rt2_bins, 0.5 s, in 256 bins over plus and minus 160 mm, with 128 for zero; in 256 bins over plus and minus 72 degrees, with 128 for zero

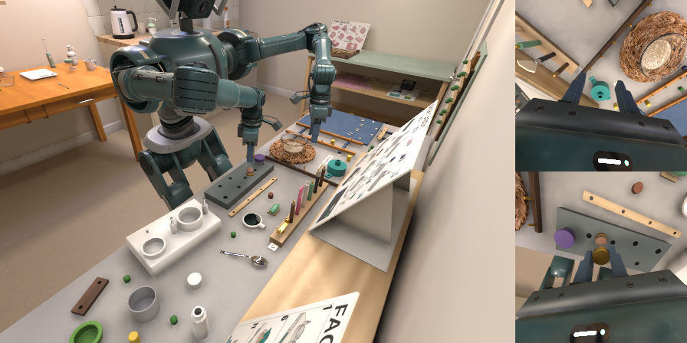R 294 -10 105, -1 0 -100, 50 -87 -1, 28. L 442 162 164, 2 -1 -100, -50 86 -2, 54. Base. Camera 741 -650 605, -44 68 -59, 82 57 4

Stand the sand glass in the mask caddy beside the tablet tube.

0 128 128 118 128 128 128 255 128 128 128 128 128 128 130 128 128 128
